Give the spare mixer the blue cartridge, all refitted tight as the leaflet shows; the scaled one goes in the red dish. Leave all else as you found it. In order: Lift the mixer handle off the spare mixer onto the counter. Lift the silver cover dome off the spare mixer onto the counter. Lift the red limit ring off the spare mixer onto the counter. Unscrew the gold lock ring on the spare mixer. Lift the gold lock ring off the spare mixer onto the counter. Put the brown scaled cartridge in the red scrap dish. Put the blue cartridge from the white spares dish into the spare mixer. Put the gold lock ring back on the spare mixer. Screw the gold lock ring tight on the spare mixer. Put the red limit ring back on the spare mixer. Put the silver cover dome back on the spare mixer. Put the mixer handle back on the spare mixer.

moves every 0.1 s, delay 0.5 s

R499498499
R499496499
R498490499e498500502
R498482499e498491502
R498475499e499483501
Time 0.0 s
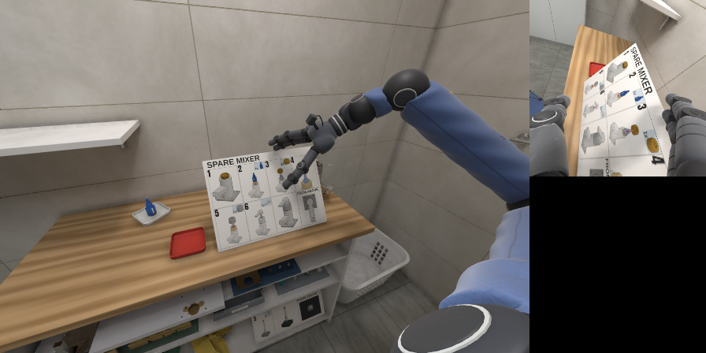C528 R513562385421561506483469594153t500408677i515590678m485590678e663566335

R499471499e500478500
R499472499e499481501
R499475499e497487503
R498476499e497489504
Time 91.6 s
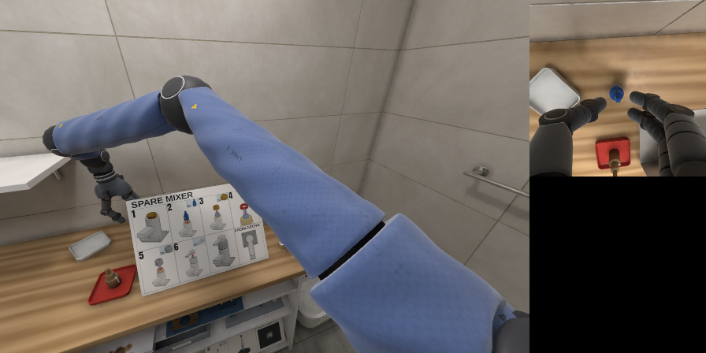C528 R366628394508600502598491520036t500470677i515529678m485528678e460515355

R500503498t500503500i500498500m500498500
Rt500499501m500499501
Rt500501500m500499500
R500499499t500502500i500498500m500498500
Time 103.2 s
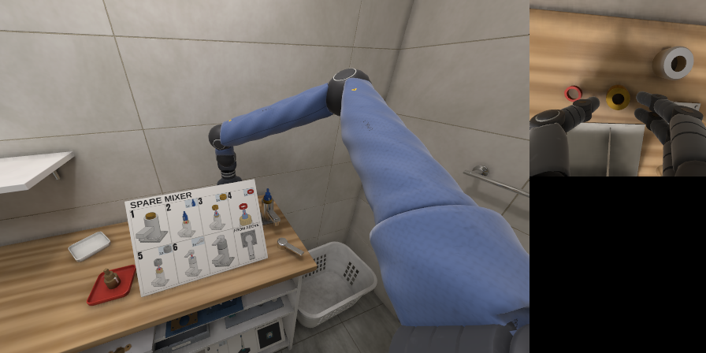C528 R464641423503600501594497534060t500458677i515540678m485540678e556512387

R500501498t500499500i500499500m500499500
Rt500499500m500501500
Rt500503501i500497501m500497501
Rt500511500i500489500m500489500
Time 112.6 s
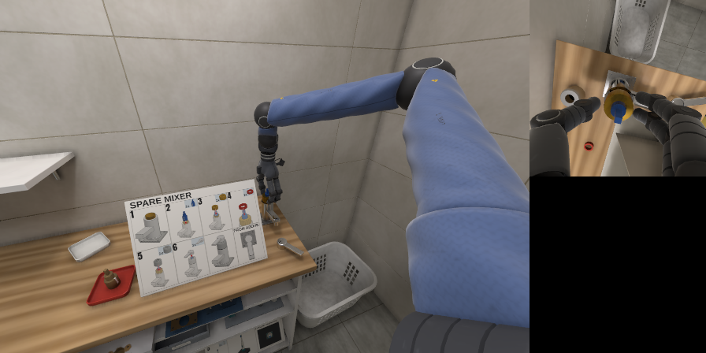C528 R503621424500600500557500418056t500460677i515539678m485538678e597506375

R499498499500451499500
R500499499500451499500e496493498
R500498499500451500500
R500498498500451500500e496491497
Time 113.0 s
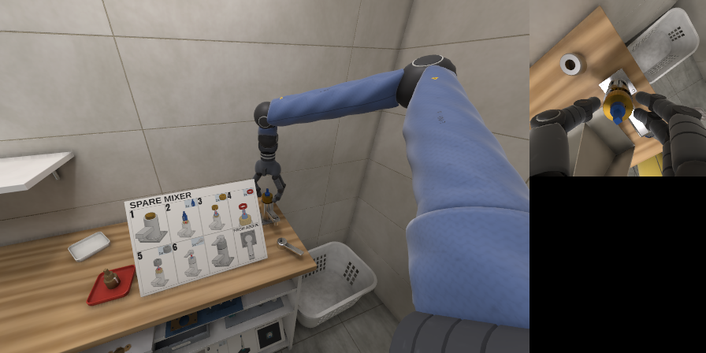C528 R503621424500600500597500475056t500460677i515539678m485538678e596504375

R500498498501455500500t500505500i500495500m500495500
R499498499501475500500t500512500i500488500m500489500
Rt500512500i500488500m500489500e501508503
R500499499t500501500i500493500m500494501
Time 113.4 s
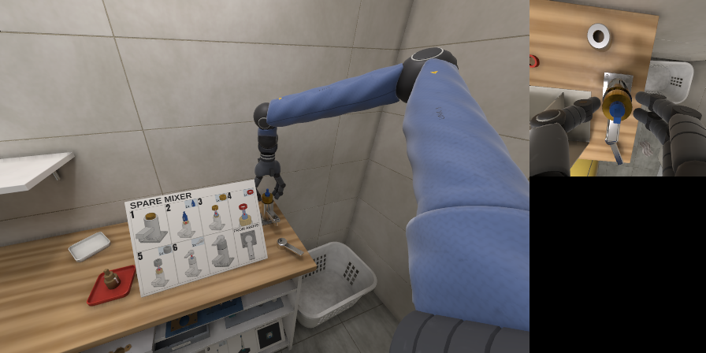C528 R504621424500600500584500554056t500460677i515539678m485538678e594499373

Rt500506498i500499499m500499499
Rt500517494i500492497m500492497
Rt500528490i500485494m500485494
R500498499500506500500m500485495
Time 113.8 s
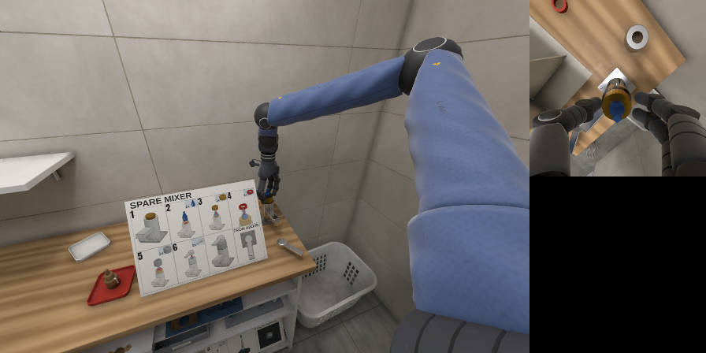C528 R503621424500600501548500588048t500464677i515534678m485534678e593497372

R500498499500523500500t500529490i500483495m500482495
R500498500500540500500
R500498500500548500500
R501498500500550500500i500482494e504511504
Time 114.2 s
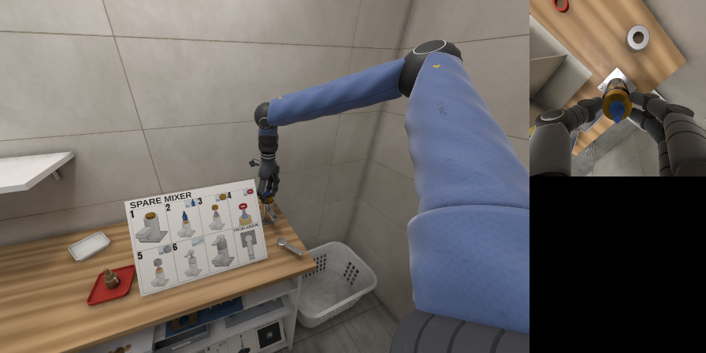C528 R503621424500600500548500588039t500466676i515528677m485528677e594498373

R500498500500550501500m500481494
R500498499500550501500
R500498499500550501500e503509503
R500498499500549500500
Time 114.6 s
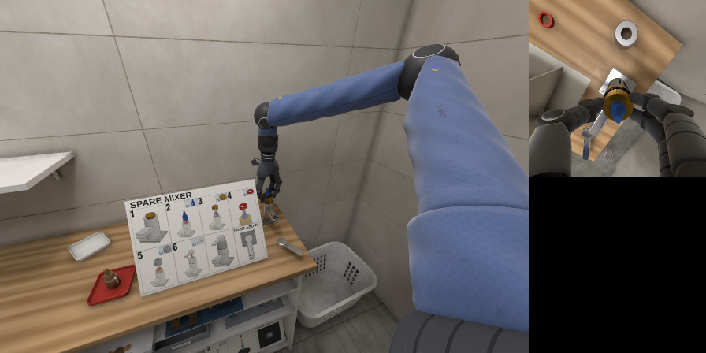C528 R503621424500600500578500562038t500468676i515527677m485528677e595502374

R500498499500549500500
R500498499500549501500
R500498499501548501500e504509502
R500498499501549501500
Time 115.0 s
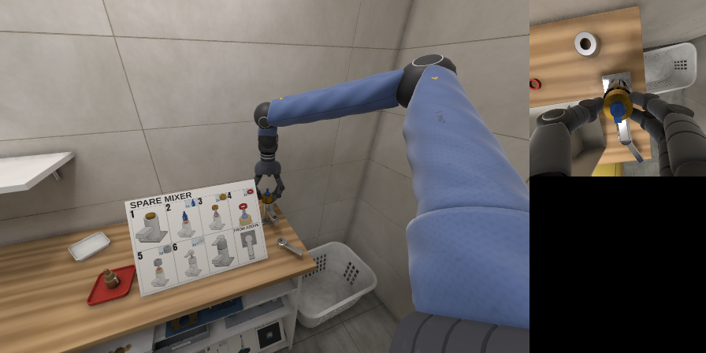C528 R503621424500600500600500493038t500468676i515527677m485528677e597505375

R500498499500549501500
R500498499500548501500e502509503
R499498499500548500500
R499498499501548500500
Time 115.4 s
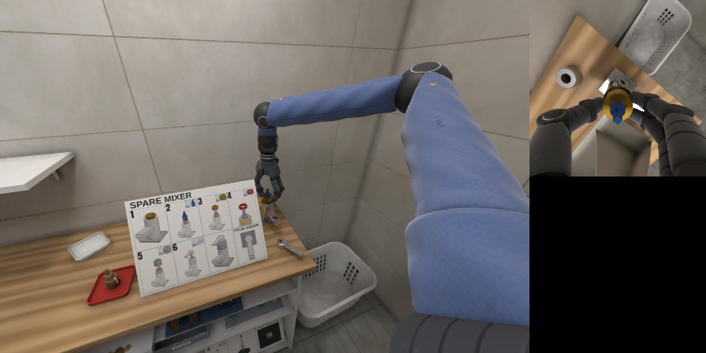C528 R504621424500600500576500435038t500468676i515528677m485529677e597509376

R499498499501549501500e503509502
R499498499501549501500
R499498499500548501500e501507502
R499498500500548500500
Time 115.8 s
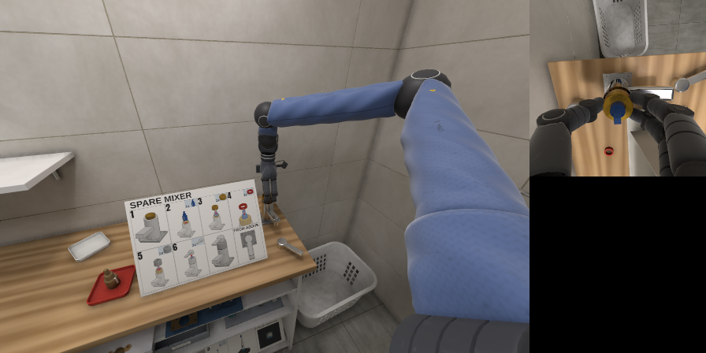C528 R504622424500600500512500401038t500468676i515528677m485529677e598512377

R499498500501548500500
R499498500501548500500e501507502
R499498500500545500500t500520493i500485496m500485495
R499498500500530500500t500507498i500495499m500495499e499500500
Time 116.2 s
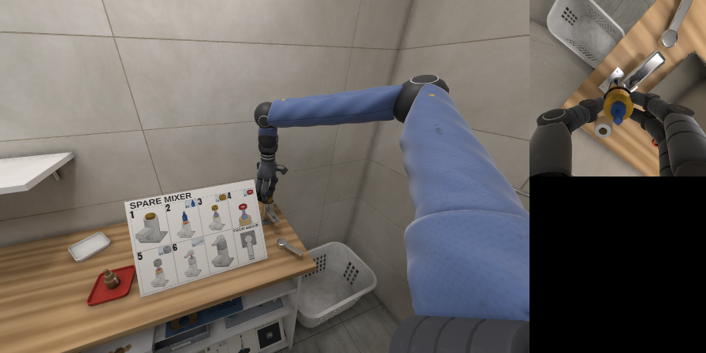C528 R504622424500600500435500424038t500469676i515528677m485529677e599516378

R499498500501513500500t500499500i500501500m500501500
R499498500501505500500t500498500i500502500m500502500e498492498
R499498500500500500500t500497500i500503500m500503500
R499498499500482500500t500497500i500504500m500504500e497493499
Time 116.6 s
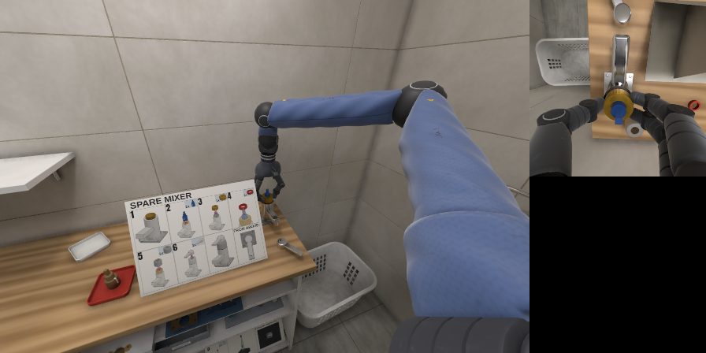C528 R504622424500600500401500485038t500469676i515528677m485529677e600518379

R500499498501462499500t500494500i500507500m500507500
R500497498501454499500e498493498
R500497499500453499500t500497500
R499498499500453500500e498495499
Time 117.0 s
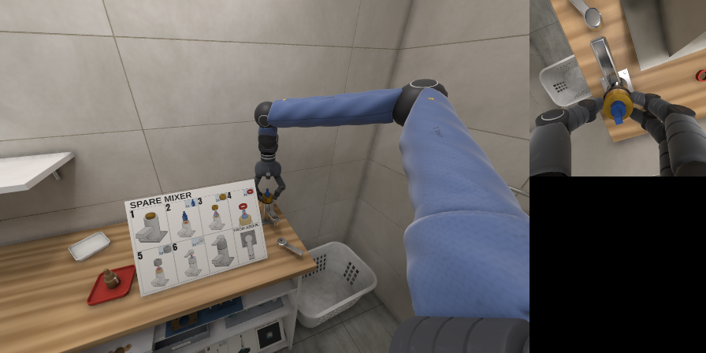C528 R504621424500600500400500507043t500466676i515531678m485531678e599515378

R499499499500453500500
R500498498501453500500
R500498498501453499500e498494498
R500498499501453499500
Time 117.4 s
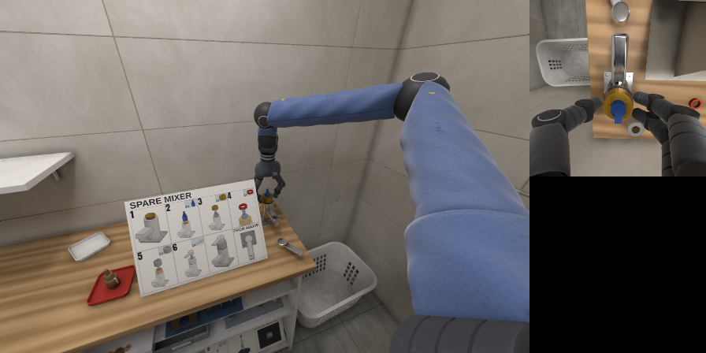C528 R504622424500600500408500462053t500461676i515536678m485537678e599512377

R498498499500453499500e496493499
R500498499500453499500
R500498499500455500500
R500499498500456500500
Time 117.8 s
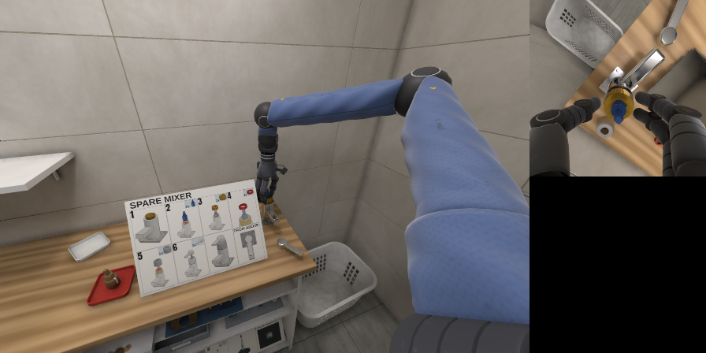C528 R504621424500600500463500407056t500460676i515538678m485538678e598509376

R500499499501456500500
R499498499501455500500
R499498498500453499500
R499498498500452499500e495493499
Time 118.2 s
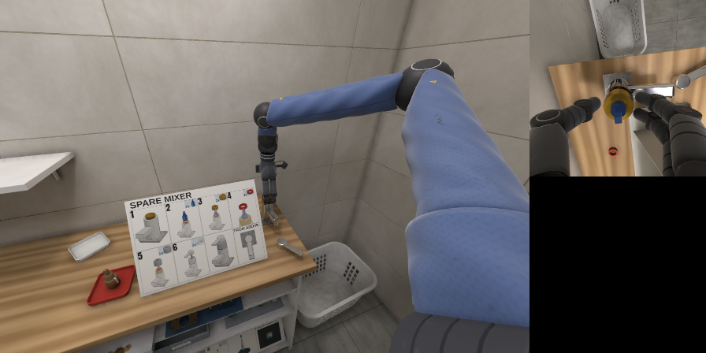C528 R504621424500600500533500406056t500460676i515538678m485538678e597506375

R500498499500451499500
R500498499501451500500e496491497
R500498498501451500500
R500498498500450500500
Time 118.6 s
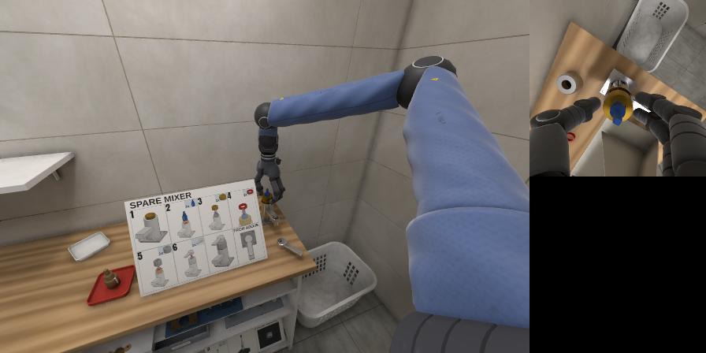C528 R503622424500600500580500440056t500460676i515538678m485538678e597505375

R500498499500450499500e494492498
R499498499500451499500
R499498498500455500500t500504500i500496500m500497500
R500499498500473500500t500512500i500489500m500489500
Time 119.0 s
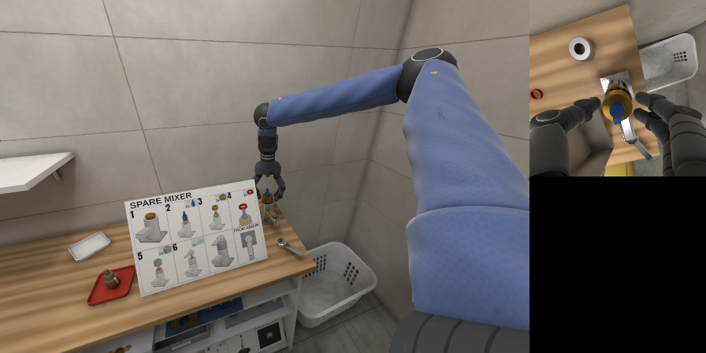C528 R504621424500600500598500518056t500460676i515538678m485538678e594499373

R500498499501492500500i500489500e502506503
Rt500504500i500489500m500489500
Rt500503499i500501500m500501500
Rt500513496i500496498m500495498
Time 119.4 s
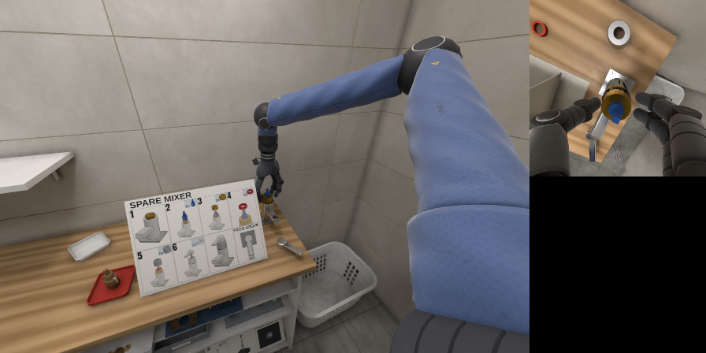C528 R503621424500600500560500580056t500460676i515538678m485538678e592495372

R500499499500501500500t500525491i500489495m500488495
R500499499500504500500t500529489i500484494m500484494e501507503
R500498500500521500500t500527490i500485495e508522508
R500498500500539500500t500528490i500483495m500482495
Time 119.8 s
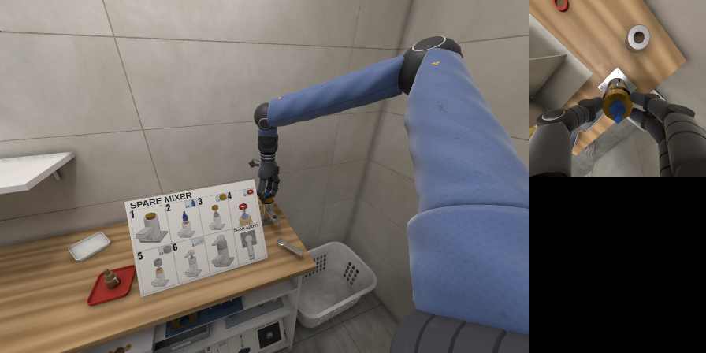C528 R503621424500600501547500588041t500465677i515528678m485529678e593496372

R500498500500548501500
R500498500500550501500
R500498500500550501500e502509503
R500498500500550500500
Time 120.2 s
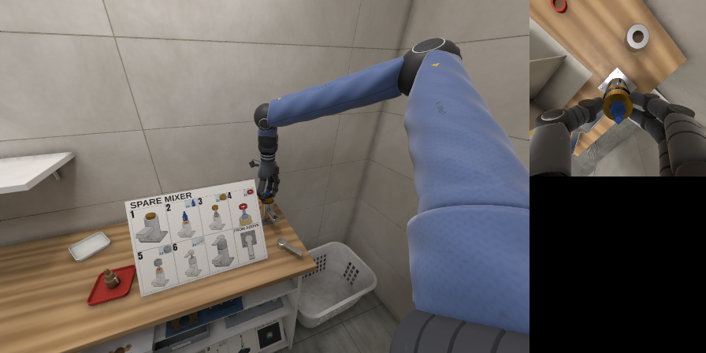C528 R504622424500600500558500581038t500468676i515528677m485529677e595500374

R500498500500548500500e501505502
R500498500500546501500e502504501
R500498499500546501500
R500498500500548501500e503510503
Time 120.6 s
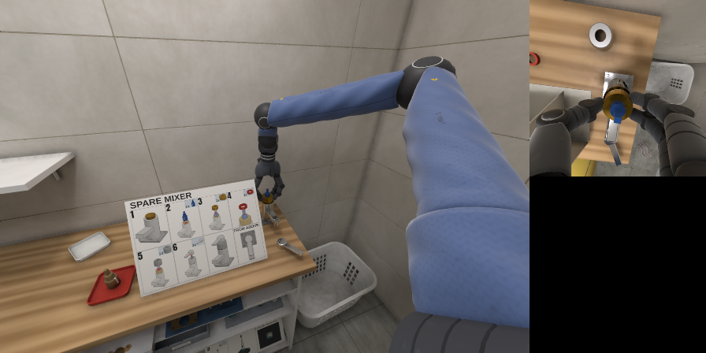C528 R503622424500600500597500523038t500468676i515527677m485528677e596505375

R500498500501549501500
R500498499501549501500
R500498499500549501500e503511503
R500498499500549501500
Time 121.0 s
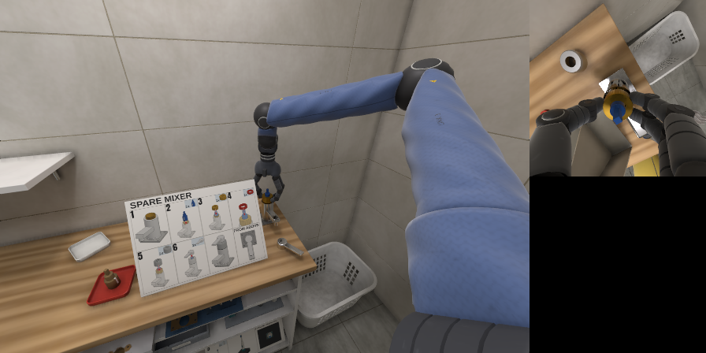C528 R503622424500600500589500455038t500468676i515528677m485529677e597507376

R500498499501549501500e503508502
R500498499501549501500
R499498499501548500500
R499498499501548500500e501508502
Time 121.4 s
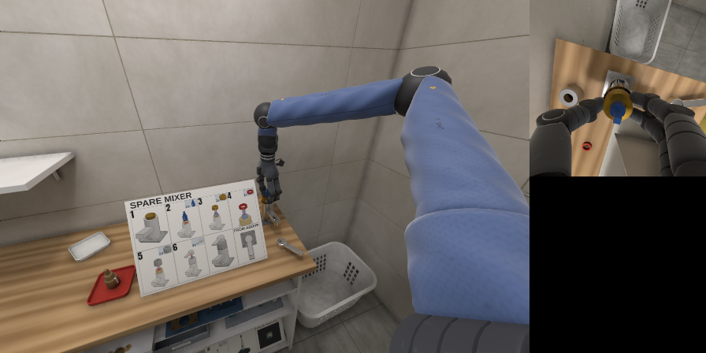C528 R503622424500600499536499407038t500468676i515528677m485529677e598511377

R499498499501548500500
R499498499501549501500e501507502
R499498500500549501500
R499498500500548500500
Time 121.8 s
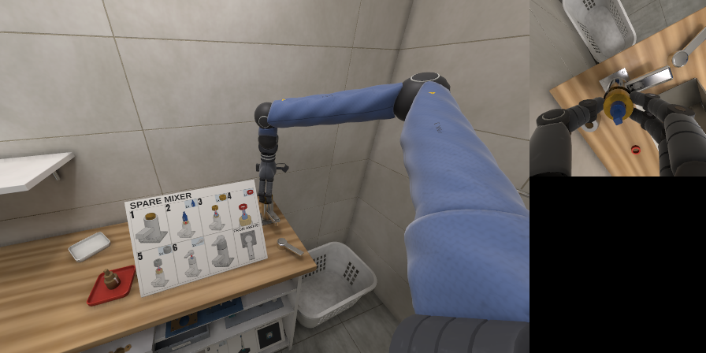C528 R503622424500600500464500407038t500468676i515528677m485529677e599514378

R499498500500548500500t500524492i500483495m500482495e499506502
R499498500501535500500t500511497i500492498m500492498
R499498500501517500500t500499500i500501500m500501500e497496500
R499498500501506499500t500498500i500502500m500502500
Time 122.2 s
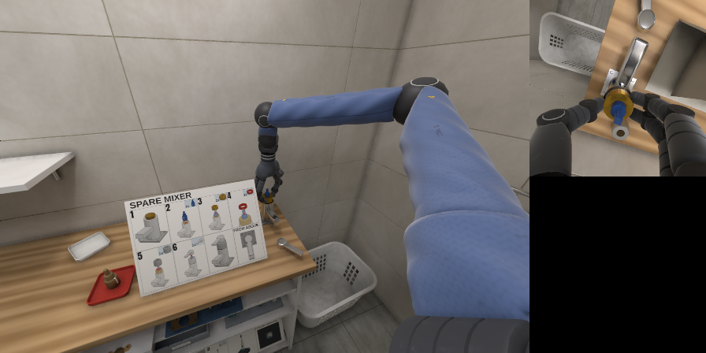C528 R504622424499600500411499455038t500469676i515528677m485529677e600517378

R499498500500502499500t500498500i500503500m500503500e496492499
R499498499500488500500t500497500i500503500m500504500e497492498
R499498499501468500500t500494500i500507500m500507500
R500498498501456500500t500494500e499496499
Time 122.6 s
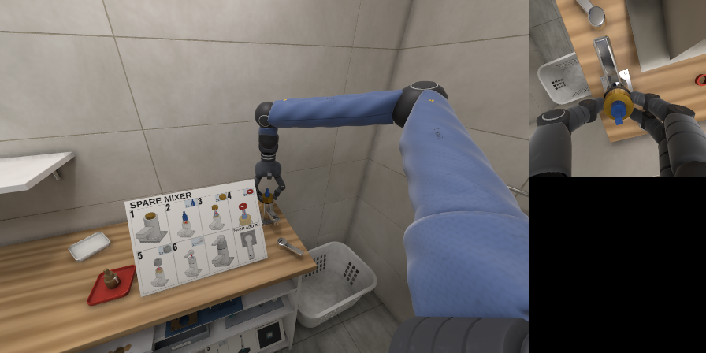C528 R504622424500600500400500503039t500468676i515529677m485529677e600518379

R501498498500453499500t500497500
R500498498500452499500e497493499
R499499499500453499500i500501500
R499498499501453500500
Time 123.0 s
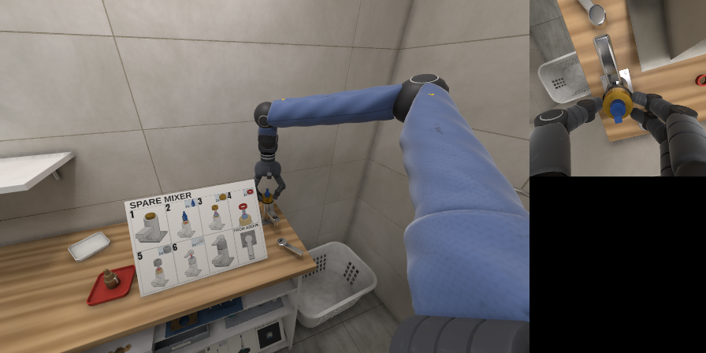C528 R503622424500600500400500493046t500464676i515532677m485533678e599514378

R500498499501453500500e498494498
R500498498500453499500i500501501
R499498498500454499500
R500498499501456500500
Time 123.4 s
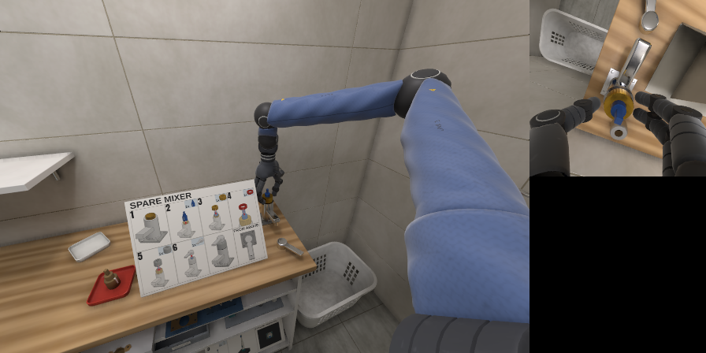C528 R504622424500600500436500423056t500460676i515538677m485538678e598511377

R500498499501456500500
R500498499500455499500m500501501
R499499498500454499500
R499499499500453500500e498496499
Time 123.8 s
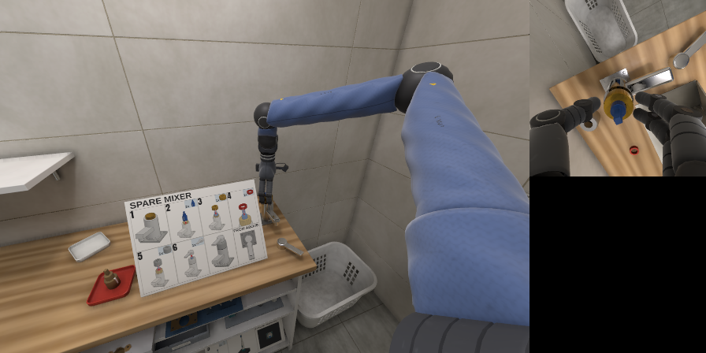C528 R503622424500600500493500400056t500460676i515539678m485538678e597508376

R500498499501453500500
R500497498501452500500e496492498
R499498498500451499500
R499498498500451499500
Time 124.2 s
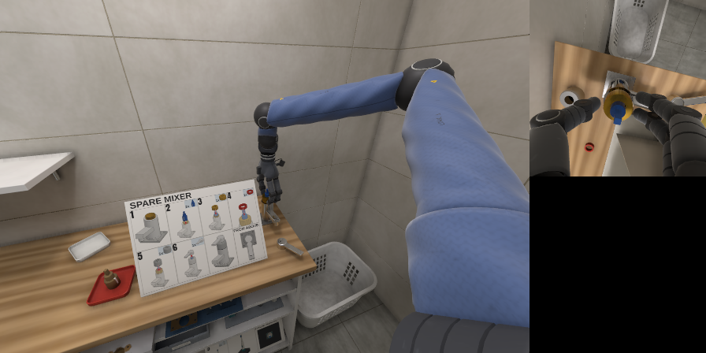C528 R503622424500600500564500423057t500460676i515539678m485539678e596506375

R500499499500451500500e496492497
R500498499501451500500
R500498498501451499500
R500498498500451499500
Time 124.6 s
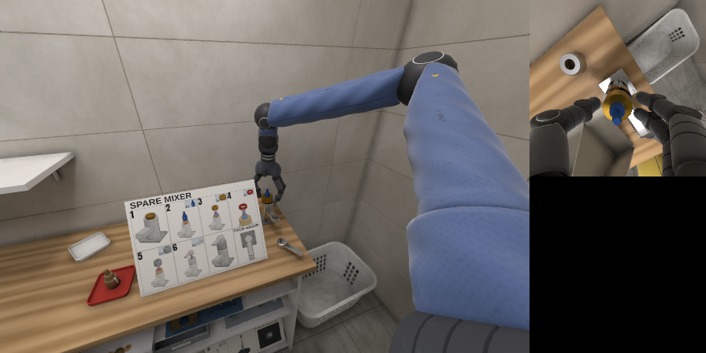C528 R503622424500600500599500485057t500460676i515539678m485539678e595502374

R499498499500451499500t500501500i500498500m500498500e494491498
R500499499500466500500t500510500i500490500m500489500
R500498498500488500500t500512500i500488500m500487500e502505502
Rt500512500i500488500m500487500
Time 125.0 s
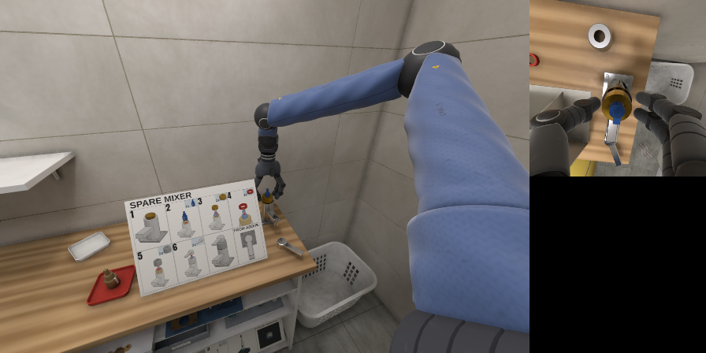C528 R503622424500600501583500556057t500460676i515539678m485539678e593497373

Rt500502499i500500499m500499499
Rt500512496i500495498m500494497
Rt500522491i500488495m500487494
R500498500500502500500t500526490i500484494m500483494
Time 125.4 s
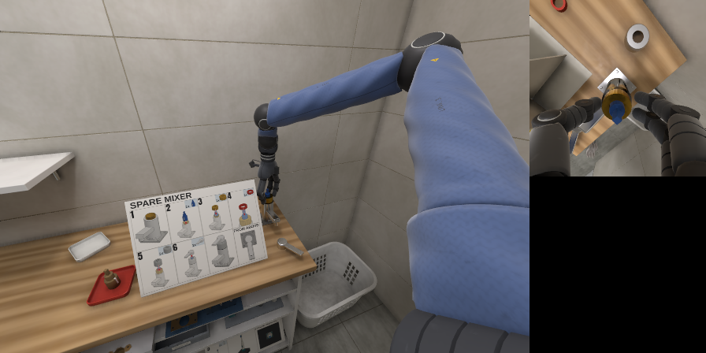C528 R504622424500600500547500588048t500464677i515534678m485534679e592494372

R500498500500516500500t500529490i500481494m500481494e508520507
R500498500501535500500t500528490i500482495
R500497500500546501500
R500498500500549501500
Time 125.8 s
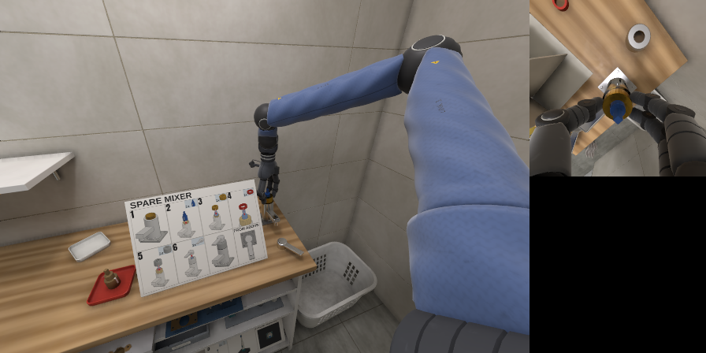C528 R504622424500600500547500588040t500466677i515529678m485529678e592496372

R500498500500550500500
R500498500500550500500e502510504
R500498500500549501500
R500498500500547501500e501504501
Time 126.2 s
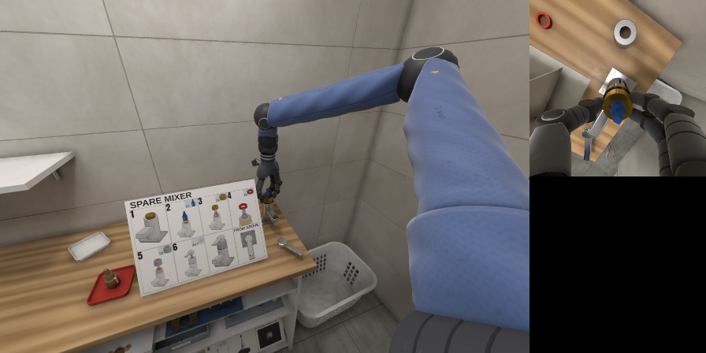C528 R503622424500600500579500561038t500467676i515528677m485528677e595502374

R500498500500547500500
R500498500500548500500e501506502
R500498500500549501500
R501498500501549501500
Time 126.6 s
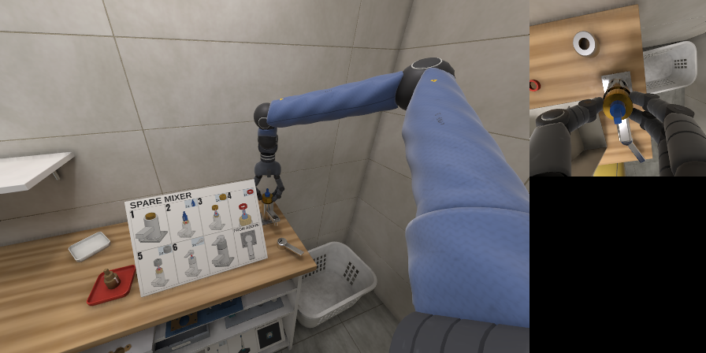C528 R503622424500600500600500493038t500468676i515528677m485528677e597507376

R501498500501549501500e505509502
R500498500500549501500
R500498499500549501500
R500498499501549500500e502510503
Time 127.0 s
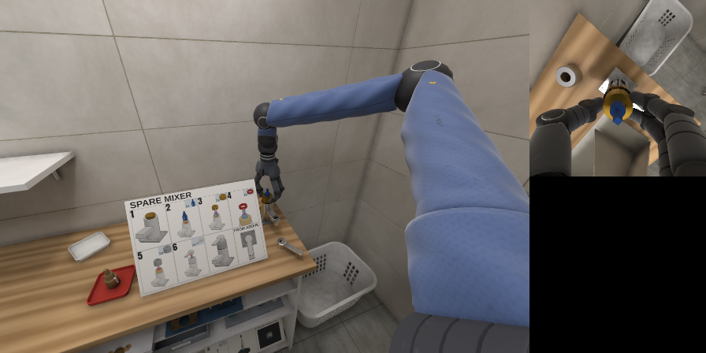C528 R503622424500600500577499436038t500468676i515528677m485528677e597507376

R500498499501549500500
R500498499501549501500e502508502
R500498499500549501500
R500498499500549500500e501507502
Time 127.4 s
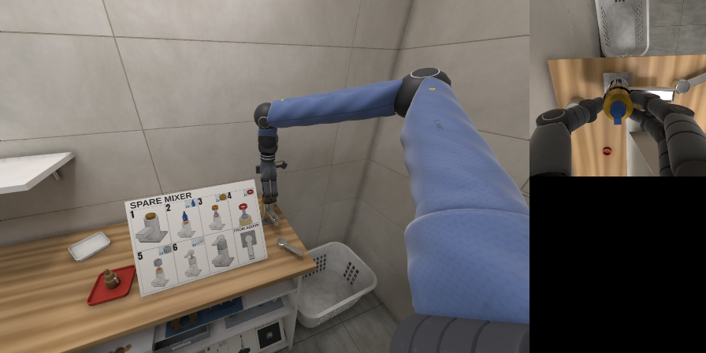C528 R503622424500600499506499400038t500468676i515528677m485528677e599512377

R499498499500549500500
R499498499501548500500
R499498499501548500500e501506502
R499498499500540500500t500515495i500489497m500489497
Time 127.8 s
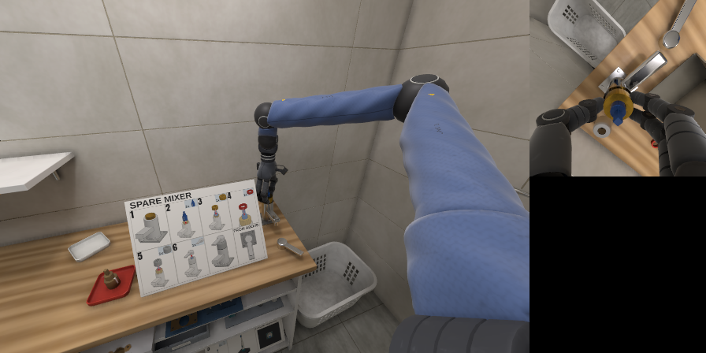C528 R503622424500600500444500417038t500468676i515528677m485528677e599514378

R499498499500522500500t500501500i500499500m500499500e498498500
R499498500501508500500t500499500i500501500m500501500e498492498
R499498500501504500500t500498500i500503500m500503500
R499498499500494500500t500497500i500504500m500504500e497494499
